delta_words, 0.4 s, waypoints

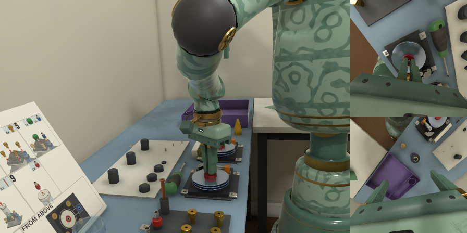R 153 85 1188, -1 100 -3, -75 -2 -66, 110. L 66 329 713, 0 100 0, -60 0 80, 8. Base. Camera 380, -2 25 97, 100 7 0

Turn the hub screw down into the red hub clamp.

R right 0 L near 1 cw 53 close 8 B500500500
